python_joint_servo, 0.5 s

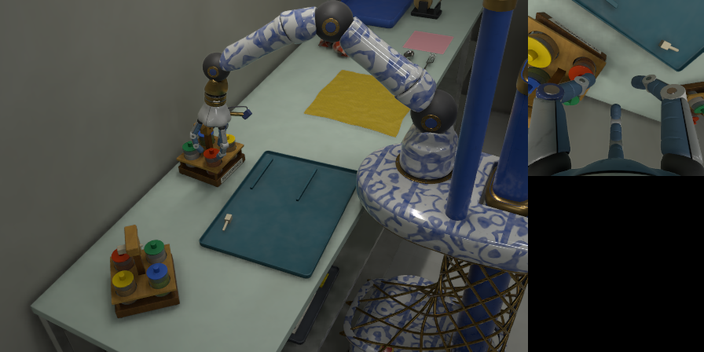R joints -9 44 11 76 -1 53 -77, 619 192 982, 9 15 -98, -8 99 14, 57, tips 0 -42 147, 29 17 147, -30 17 147. Torso joints 577. Base. Camera -196 1207 1927, 42 -65 -63, -87 -49 -7
arm.servo_j([-0.164, 0.763, 0.191, 1.331, -0.018, 0.921, -1.343])
arm.gripper.move(0.057)
arm.move_thumb(0.000, -0.042, 0.147)
arm.move_index(0.029, 0.017, 0.147)
arm.move_middle(-0.030, 0.017, 0.147)
torso.move(0.577)
base.move(0.000, 0.000, 0.000)

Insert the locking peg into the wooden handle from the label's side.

arm.servo_j([-0.157, 0.828, 0.324, 1.507, 0.048, 0.754, -1.455])
arm.move_index(0.030, 0.017, 0.147)
arm.move_middle(-0.030, 0.017, 0.146)
